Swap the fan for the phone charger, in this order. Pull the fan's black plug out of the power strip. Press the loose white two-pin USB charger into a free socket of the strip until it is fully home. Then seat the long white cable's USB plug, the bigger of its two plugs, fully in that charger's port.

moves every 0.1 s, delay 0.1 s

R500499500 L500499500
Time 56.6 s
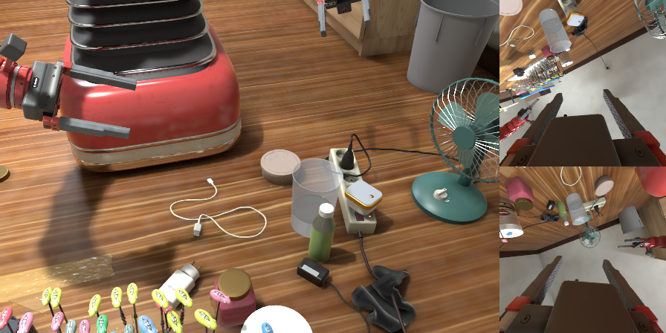C540 R456589389593533517497460592080e375563424 L552586465495526403594470487080e508561542

R505500500497499500500
R512501500491497500492
R524504500483493500500
R535506500476490501488
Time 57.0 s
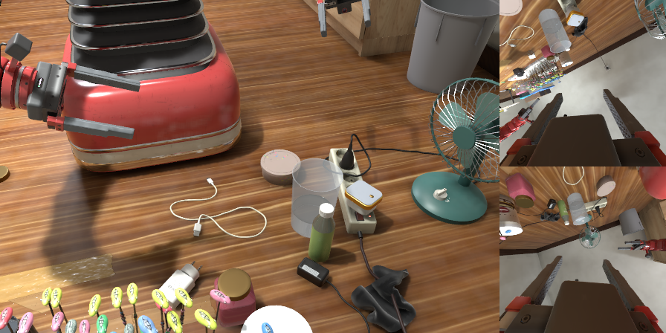C540 R458589389593533517496463593080e376563424 L552586465495526404594470487080e508561542

R544508499471488501500 L500501499502501500500
R547509499468488501482 L502503497505502500496
R548509499467488501500 L504507494510503499500
R548509499467488501494 L507511490515504499497
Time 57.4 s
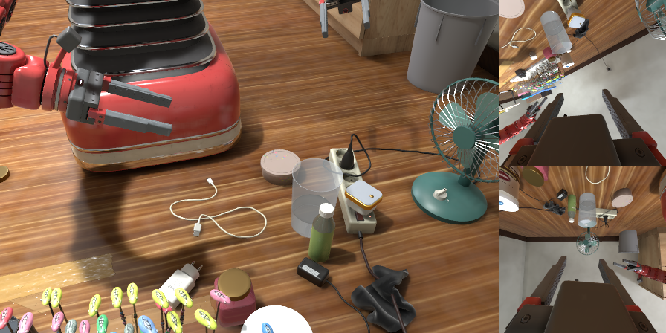C540 R473592389590540518482497598062e386564421 L553587464493529404594470484076e509560542

R548509499467488501500 L508514488518505499500e525485489
R548510499467487501495 L509516486520506500497e529486484
R548509499467488501500 L509516487521507500500e530489480
R548509499467488501495 L509516487522507499497e531489476
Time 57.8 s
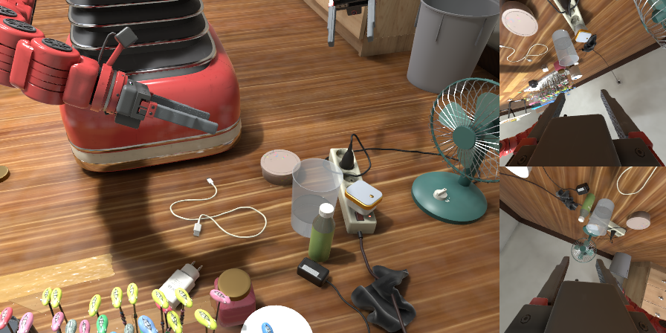C540 R489595389588546515468534588052e398564419 L555592460487548413593475473070e517555539

R547508501466488501500 L510515488522506499500e531488474
R546508502466488501495 L510516488522506499497
R545508506466487501500 L510515488521506499500
R544507508467488501495 L510514488521506499497e530487464
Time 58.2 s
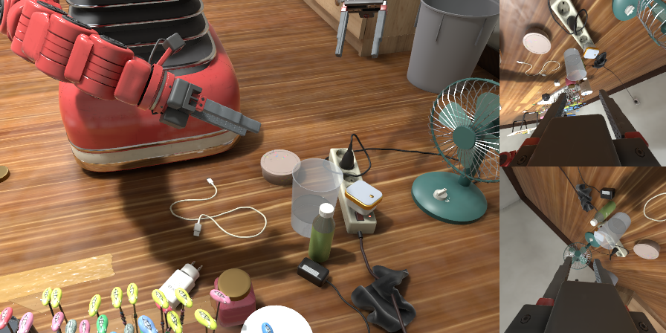C540 R505599390586551509456564563042e411564419 L559598455481568429590484460064e528551530

R542507512467487502500 L509514489521506499500e528490460
R541507514468486503495 L509514489521506499500e527491455
R538508517468484505500 L509511490519506499500e523490459
R537508518469484507495 L507508492515505499500
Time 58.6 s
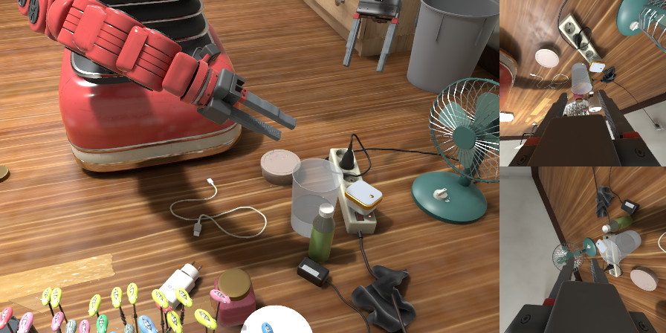C540 R520602394584554503447580528032e422564423 L562603452477583449587494451061e538547518

R535508521470483508500 L504505496510503499500
R534507523471483509495
R533506525471483509500
R532505526470483509495
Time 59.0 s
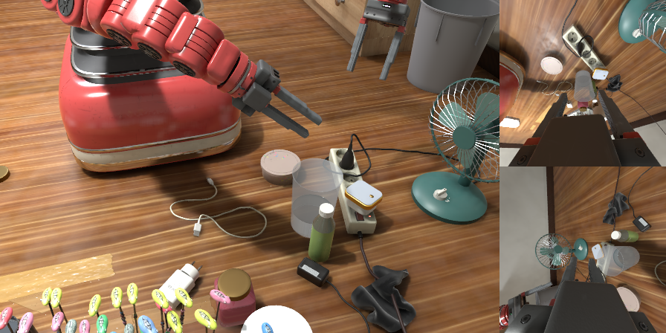C540 R532605401579562499439578487022e434562427 L564605450475588460585500447061e542545509

R532506528470483509500
R531506530471483509495
R531506532471483509500
R530505532471483509496
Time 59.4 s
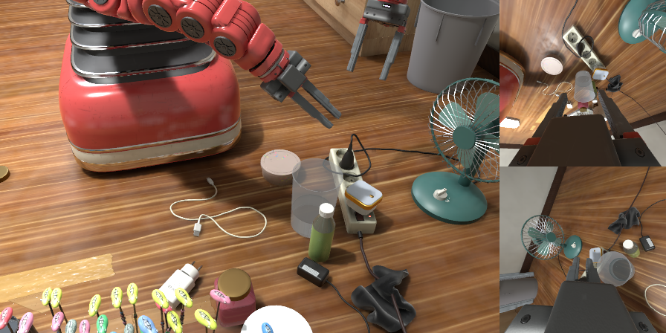C540 R543607411573568492438561450012e445559434 L564605450475588460585500447061e542545509

R530505532470482509500
R530505531470482509500
R530505531471483509500
R531503531471483508494
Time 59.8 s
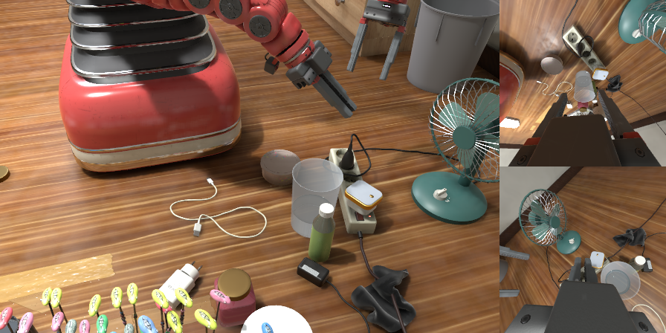C540 R553610422569570483448532421006e456557445 L564605450475588460585500447061e542545509

R527503528475485508500
R521503522479488506500e527487535
R513501515486493504500e520490525
R506499508
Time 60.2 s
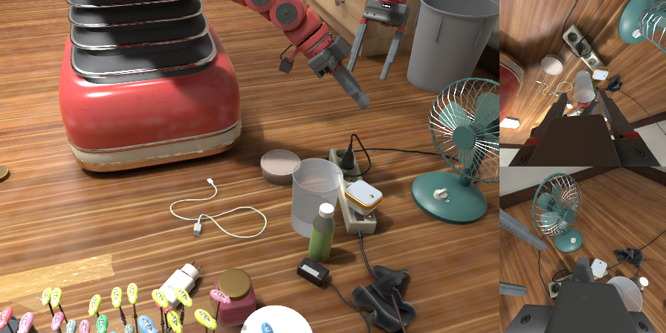C540 R561611430567570476460507409000e467554457 L564605450475588460585500447061e542545509

R501499502497499501500
hold
hold
L500498500
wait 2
R500497500 L499498500
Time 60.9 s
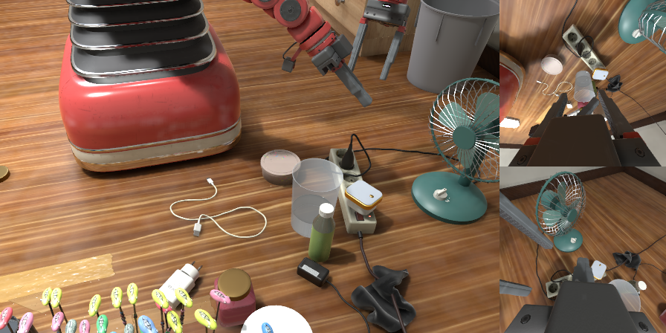C540 R563612432567570473463500407000e469553461 L564605450475588460585500447061e542545509

L499497500
hold
R499498500
hold
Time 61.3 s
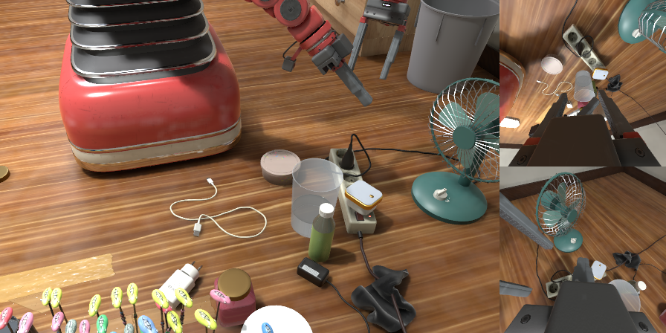C540 R563611432567570473463500407000e469553461 L564605450475588460585500447061e542545509

hold
hold
R500501500e501502501 L500501500e501502499
R500508500e501509501 L500508500e500509499
R500517501e501519500 L500517500e501519499
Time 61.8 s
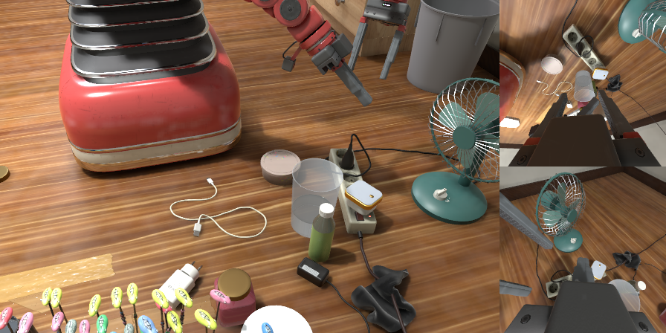C540 R563611432567570473463500407000e469553461 L564605450475588460585500447061e543545509

R500525501e501525501 L500525500e500526499
R500531501e502528502 L500530500e499530498
R499530500e502527502 L499530501e499529499
R499528500e501527501 L499528501e500528499
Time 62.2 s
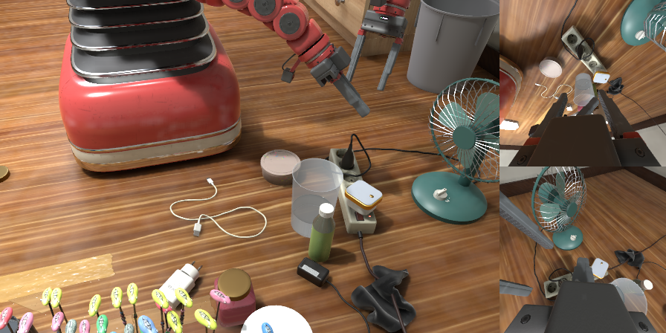C540 R563618432567570473463500407000e470560461 L564611450475588460585500447061e543552509

R499522500e499527499 L500523500e501526500
R499515499e499521498 L500514500e501520500
Re499511499
hold
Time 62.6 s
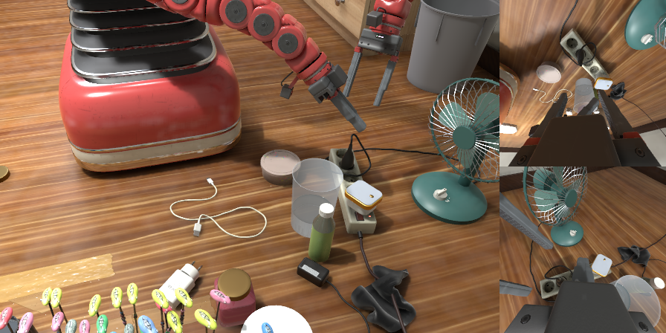C540 R562628432567570473463500407000e469569461 L564622450475588460585500447061e543561509

hold
R500499501
R500500501
R498503499
R495509497500501501500e499506499
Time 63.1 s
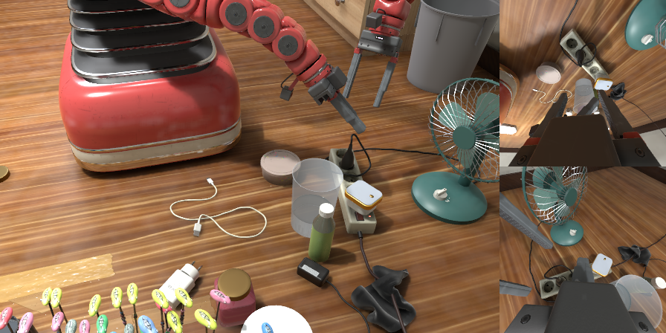C540 R563628432567570473463500407000e469570461 L564622450475588460585500447061e543562509

R491517495500501503500e498509498
R487524494501502504500e499512497
R485528495501501504500e498513497
R485530496501501504500e497513498
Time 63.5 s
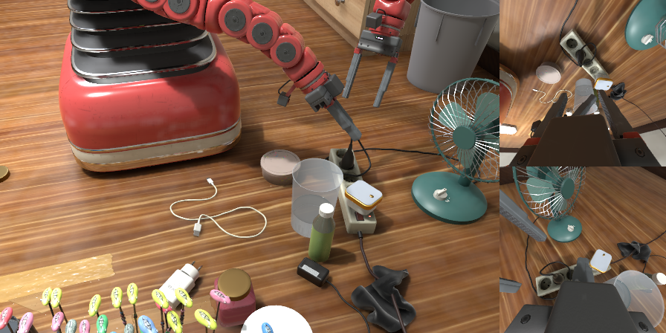C540 R560634431565571473462499407000e469572460 L564622450475588460585500447061e543562509

R486529498501501504500e498513499
R488526501501500503500e498511500
R492520503501499502500e501509499
R497513505e501506500
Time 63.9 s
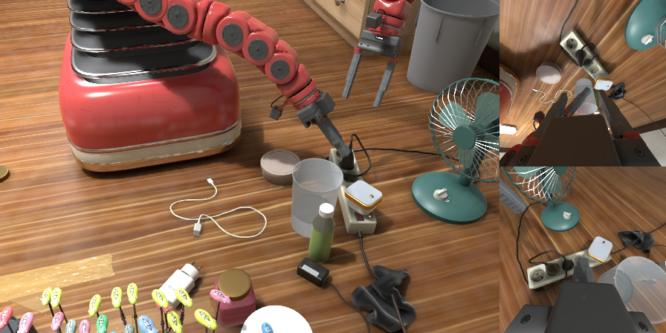C540 R556644430561574473461498408000e468577460 L564622450475588460585500447061e543562509

R503504506501498500500
R509493506501498498500
R513485504500498496500
R515480502499498495500e504492498 L500499500
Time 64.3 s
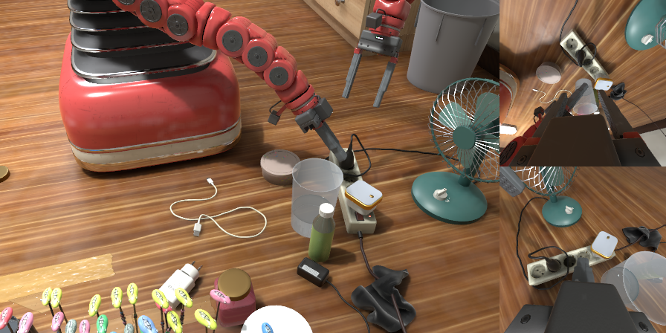C540 R556647432561575475463499407000e468578460 L564622450475588460585500447061e543562509

R516477501499498495500e505489497
R517473499498498494500e506487496
R516472498498498495500
R511478498498498496500 L500498500
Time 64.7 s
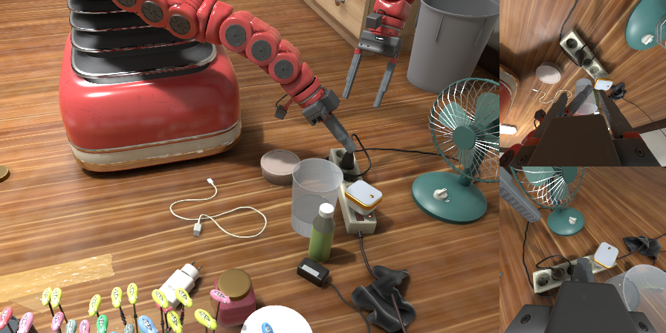C540 R561640432566571475465500407000e470575460 L564622450475588460585500447061e543562509

R506485497499499497500
hold
R501497499 L499499500
hold
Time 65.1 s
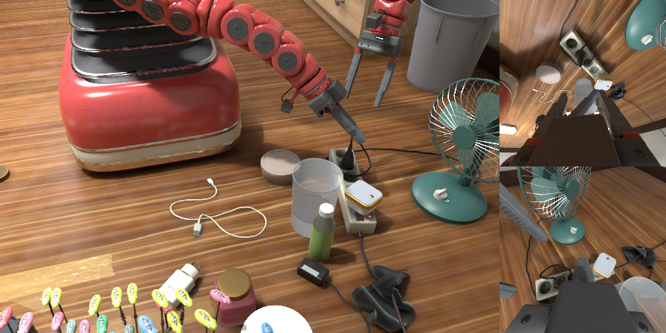C540 R564635431569568475466500406000e470573460 L564622450475588460585500447061e543562509

hold
hold
hold
R499504501e501502498 L500503500e501505499
R499511501e501510498 L500511500e501513499
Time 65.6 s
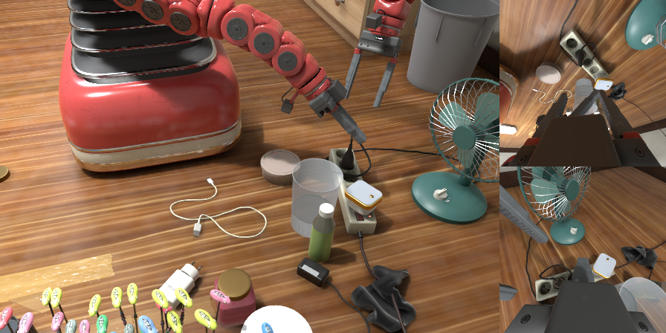C540 R564635431569568475466500406000e470573459 L563622450475588460585500447061e543562509

R499520500e501520499 L500520500e501522499
R501522500e501525500 L500523501e500526499
R500520499e501523500 L500520501e500523500
R500512500e501515500 L500513500e501515500
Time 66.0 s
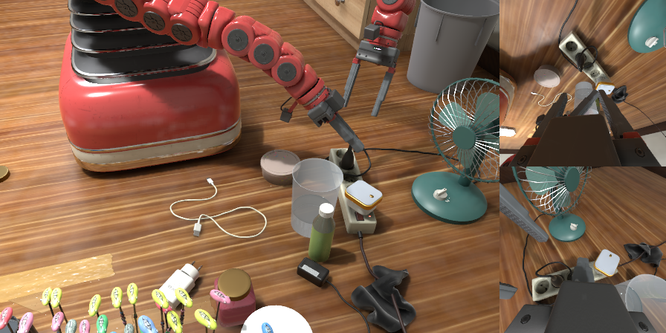C540 R564642431569568475466500406000e470578459 L564629450475588460585500447061e543568509

hold
hold
hold
hold
Re502496497
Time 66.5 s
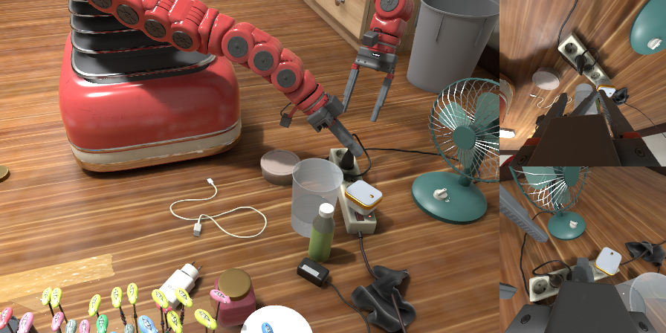C540 R564644431569568475466500406000e470582459 L564631450475588460585500447061e543571509

Re503491493
Re504486488
Re504484485
Re505483484
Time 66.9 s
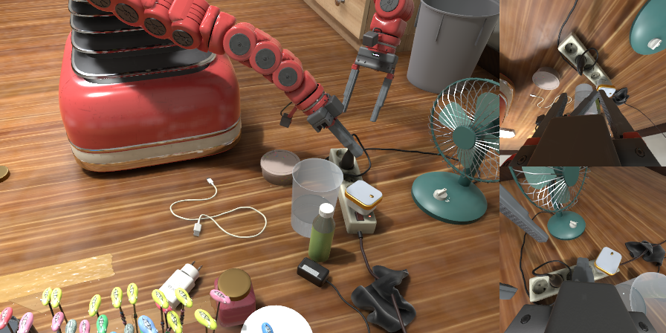C540 R564644431568568475466500406000e471580458 L564631450475588460585500447061e543571509

Re507482483
Re508481483
Re509481485
Re509482487
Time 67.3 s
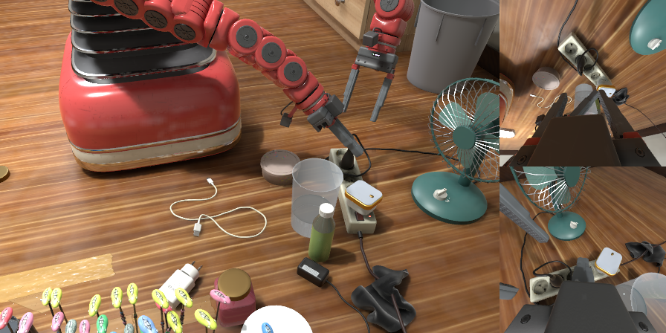C540 R564644432569568475466500406000e473574453 L564631450475588460585500447061e543571509

Re511482489
Re511484492
Re513482493
Re513483496
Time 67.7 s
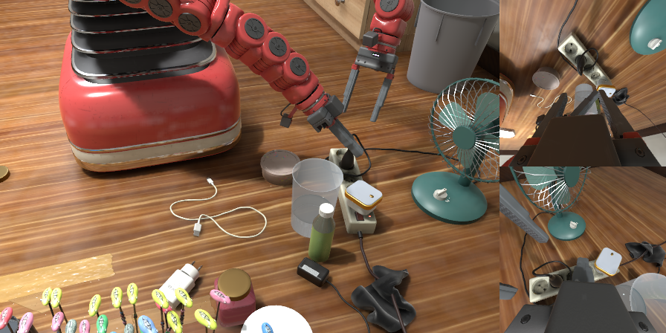C540 R564644431569568475466500406000e476569449 L564631450475588460585500447061e543571509

Re515485497
hold
hold
hold
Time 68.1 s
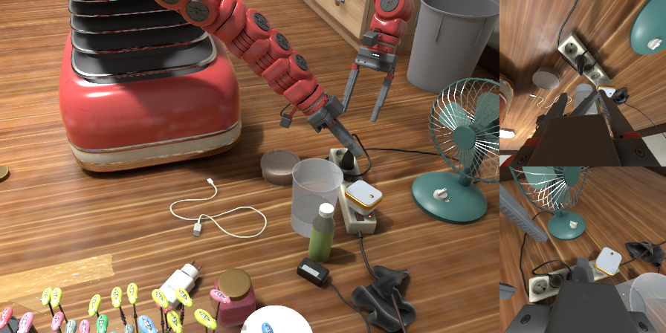C540 R564644431569568475466500406000e479564448 L564631450475588460585500447061e543571509

hold
hold
R500502500e503501500 L499502500e500503499
R500510500e503509500 L499510500e500511499
R500519500e502519500 L499519500e500521499
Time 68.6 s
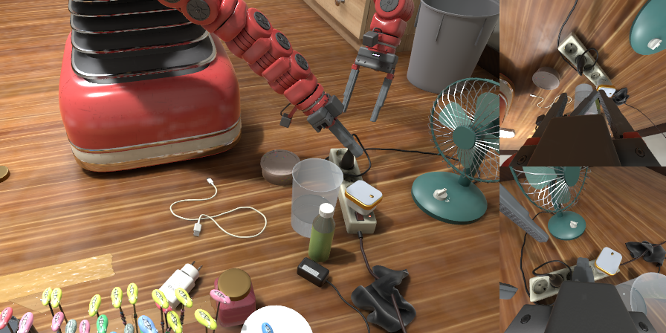C540 R564644431569568475466500406000e480564448 L564631450475588460585500447061e543572509

R500527501e501528501 L500527500e500529499
R500531500e500532501 L500530500e500532499
R500530500e500532501 L500530501e500531499
R500524500e500526499 L500524501e501527500
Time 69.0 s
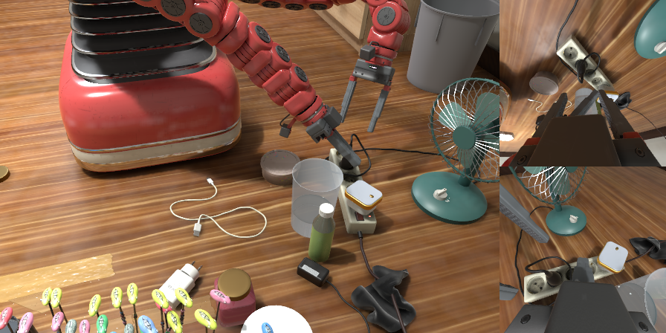C540 R564653432569568475466500406000e480572449 L563640450475588460585500447061e543580509

R500514501 L500515500e500518501
hold
hold
R499500500
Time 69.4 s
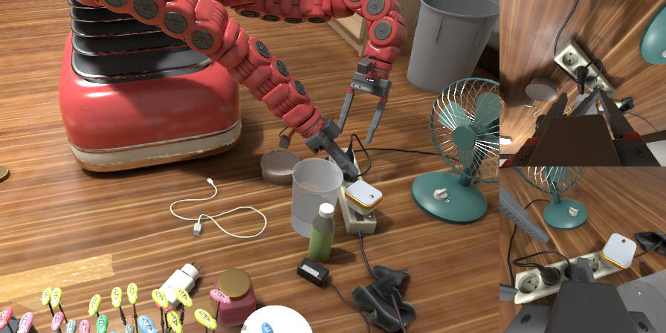C540 R564659431569568475466500406000e480578448 L564647450476588460585500447061e543587509

hold
hold
hold
L499508499499503501494
R500500500 L498519498499505501487
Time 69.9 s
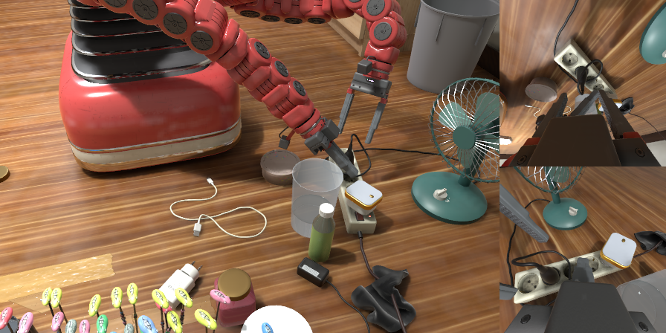C540 R564660431569568475466500406000e480579448 L563647450475588460585500447061e543587509

R500505500 L497531497498508502500
R501511500 L496535496498510501496
R501514500 L497531497499508501500
R501514500 L497522497
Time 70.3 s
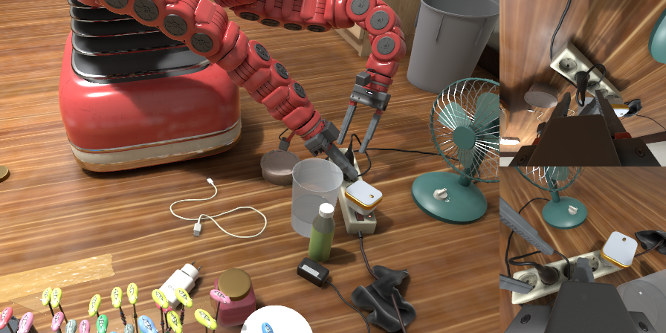C540 R564661431569568475466500406000e480580449 L563655449470587460581501441047e543591504

R500511500 L497516498
R500507500 L498513498
R500505500 L498512498
R499505500 L498511498
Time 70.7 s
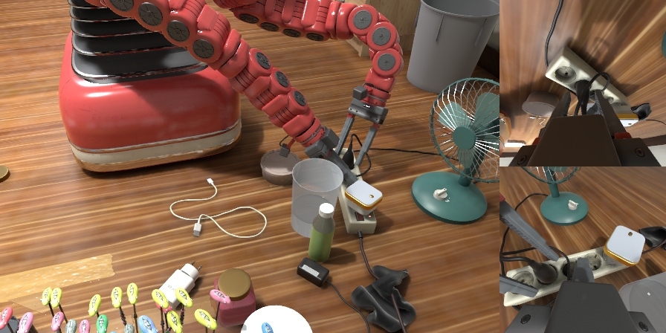C540 R564665431569568475466500406000e481585451 L562662448468586461578501437047e543595501

L498507499
hold
hold
hold
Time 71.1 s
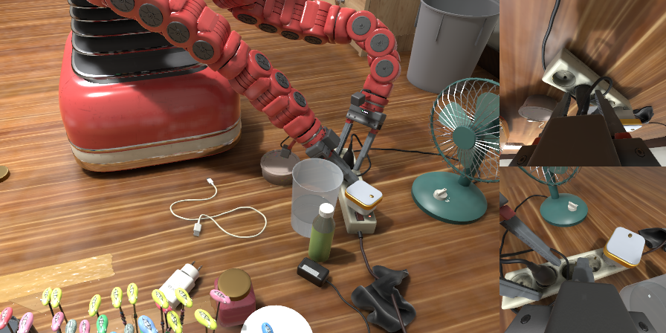C540 R565665431570567475466500406000e481586452 L561666447468587461578500437047e542596500

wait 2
L500500499
hold
R496506502
R496507502 L499500500499500500460
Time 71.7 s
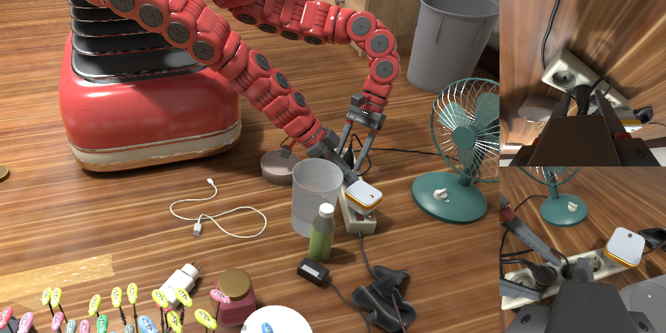C540 R565665431570567475466500406000e481586452 L561666447468587461578501438047e542596499

R495508503 L499500500499500500460
R495509503 L499500500500500500460
R494510503 L500500500500500500462
R494511503
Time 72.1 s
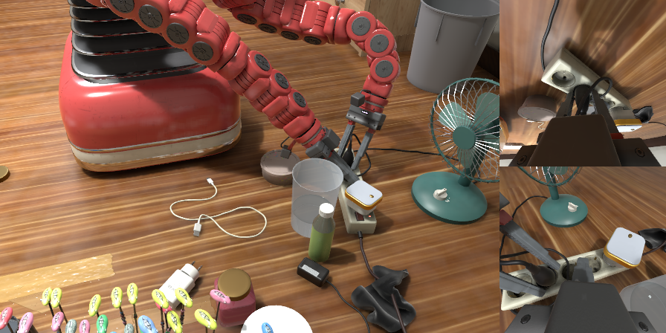C540 R566665431570567474466500406000e481587452 L561666447469587461578500438035e542596500

hold
hold
hold
hold
L500498500
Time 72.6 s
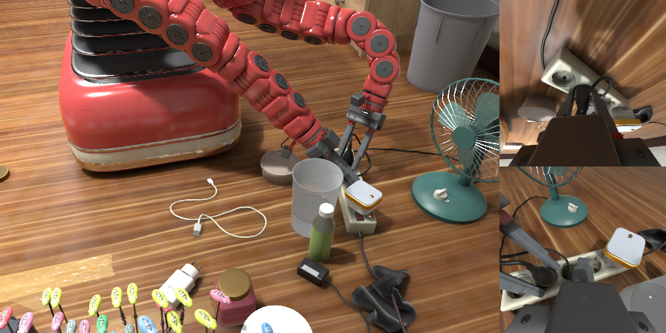C540 R566665431571566474466500406000e480587453 L561666447468586461578500438034e542596499

L499495500
L500493500
L500490500
L500488500
L500486500
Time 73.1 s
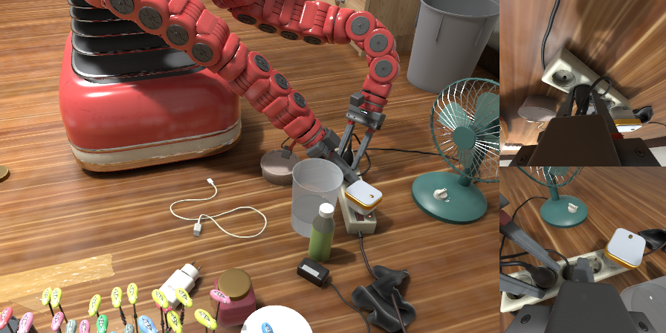C540 R566665431571566474466500406000e480587453 L561665447469587461578500438034e542597500

L500485500
L500486500
L500483500
L500478500
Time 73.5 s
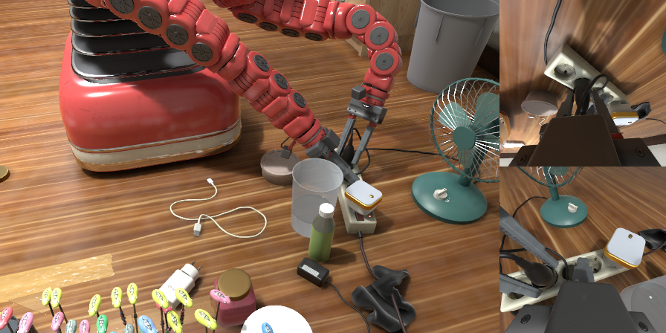C540 R566665431571566474466500406000e480587453 L561661447469587461578500438034e542595501

L501474500
L501474501
L500482500
L499490501
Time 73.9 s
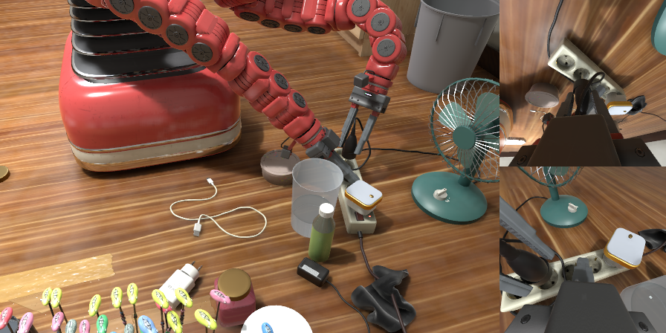C540 R566665431571566474466500406000e480587453 L562653447469587461578500438034e543591503

L499497500
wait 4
L500500500
L500501500
hold
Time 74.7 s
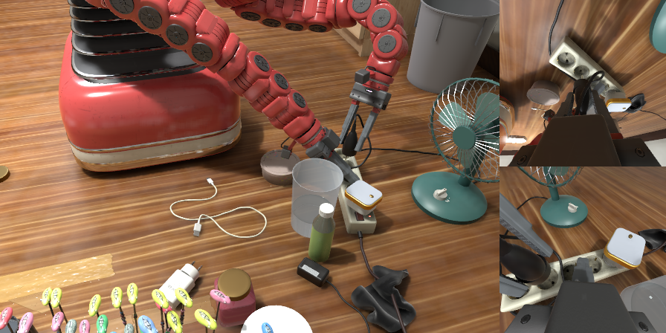C540 R566665431571566474466500406000e480587453 L561652447469586461578500438034e544590504

hold
hold
R493503503503500505500 L501500511503500498500
R492496503503500508500 L503500523506500496500
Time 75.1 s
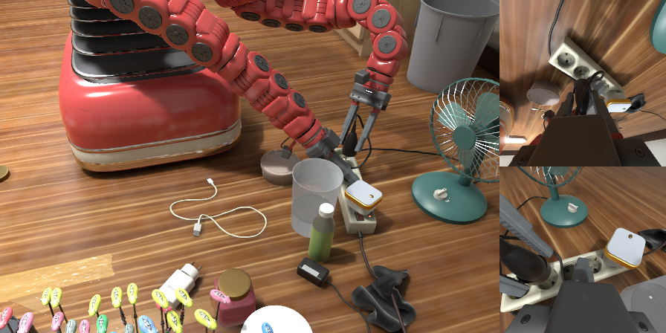C540 R566665431571566474466500406000e480587453 L561652447469586461578500438034e544590503

R490492504504499511500 L505500536508500493500
R491488504504499512500 L507499544510500492500
R492484503504500511500 L508498545510501491500
R492484504504501510500e522462506 L508500539509501493500
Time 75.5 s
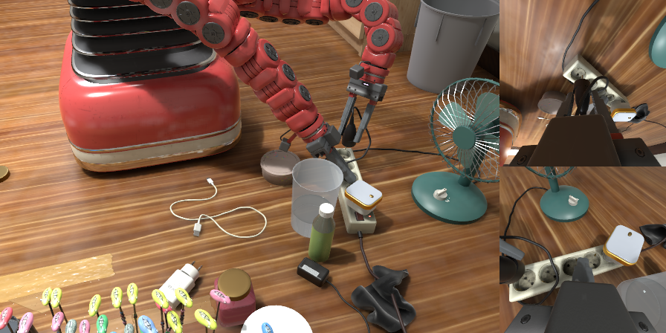C540 R563664432563575478467499406000e486577451 L563652459476592469578500438034e542588510

R491486506504501509500e512471501 L508502531507501494500e495498512
R489490505503500509500e504480494 L508503525506500495500
R489492505503499509500 L508502522506500495500
R489492504503499508500 L508502522506500495500
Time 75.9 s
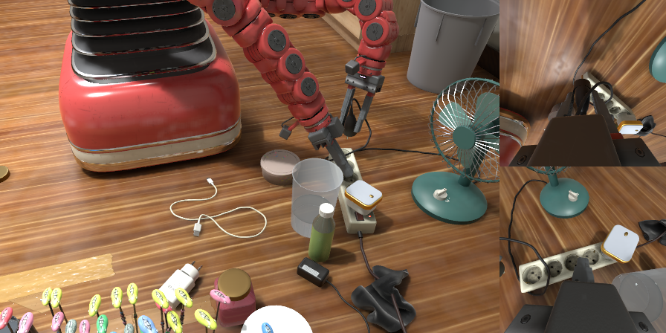C540 R561660433554581480466499406000e491567452 L565653470482596478578500437034e539586515

R482491506505498510500 L510504525508500493500e495501505
R467489506506496514500 L516508532512500490500e493503504
R451488505507494519500 L523512537515500487500e493507500
R440488502508493522500 L529515539517500485500e493508496
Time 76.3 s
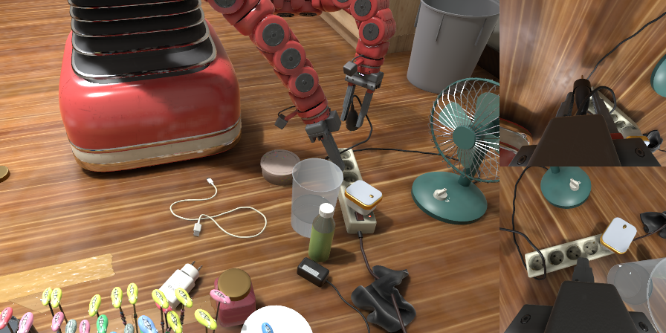C540 R554657434544589485468500405000e492560449 L569655479490599488578501437034e538586517

R439488498508491522510 L532517539517500485500e494510494
R440491493507488521507 L532517538517500485500e493513492
R444493487505484517511 L527517532515500487500e493515491
R447496480504481514500 L519515523511500490500
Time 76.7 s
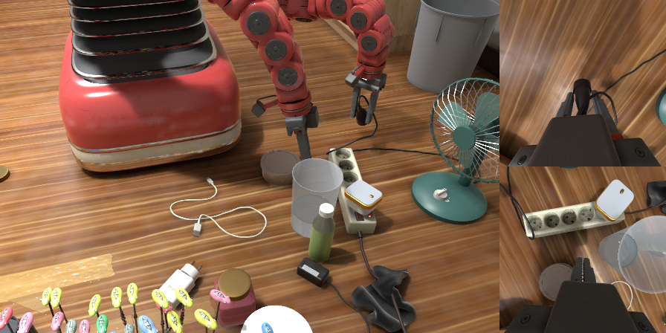C540 R534653432523597495479500402004e487549442 L580661493506599508578501437034e536589516

R450498474503479512513 L512514513507500494500
R450499470502477511500 L506514507
R451500468502477510507 L502513503501500498510
R451500466502477510500
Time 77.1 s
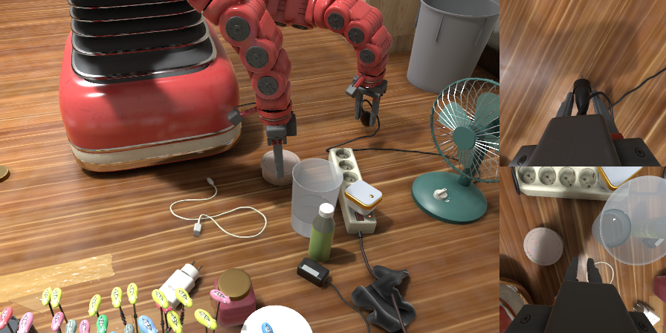C540 R517653423510600501504501400023e478548431 L584667497512598516578501437034e535593513

R454501465502477510507 L499504498
R456502462501477510500 L498503496
R457503459500477509508 L496505495
R456505455497477508500 L494507494500500500491
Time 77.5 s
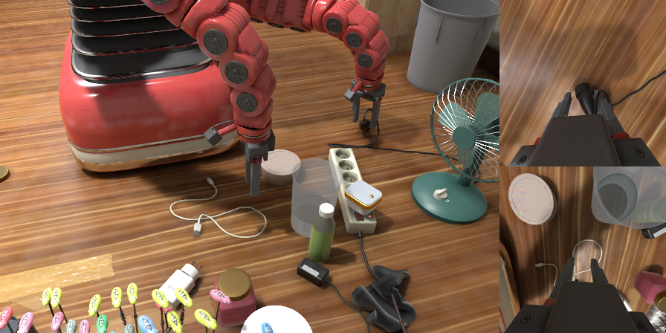C540 R502653411498600504530504405037e470549420 L583669497513598516578500437044e534594513

R456507451495477506508 L494507494
R457509448493477506500 L494508493
R459510446493477505508 L495506494500500500522
R462511445493476505500 L496504496
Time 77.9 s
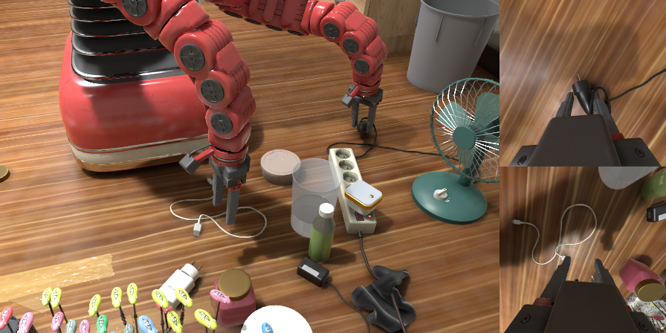C540 R487656394490599497554503416053e464551412 L582672495513598516578500437035e533596512

R463511444493476505507
R464511445493477505500
R467510450493479504504 L500495500
R474507459494482503500 L500487501
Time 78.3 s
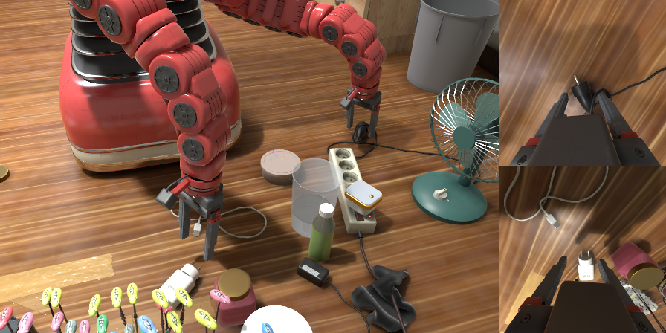C540 R477660377487598488573501431062e458555404 L581673494513598516578500437058e532597511

R482504470495488502500 L500478500
R492501483497493501500 L499472498499500501500
L496470494496500504504
L493469490492500508500
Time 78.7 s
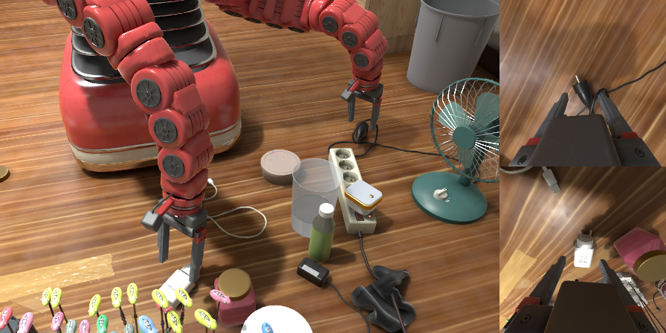C540 R469662365487597480583500445066e454557399 L581666494513598516578500437058e533594512

L492470486488500510507
L491471484486500512500e515482511
L490474485486500512500e515482511
L492477487489500509500
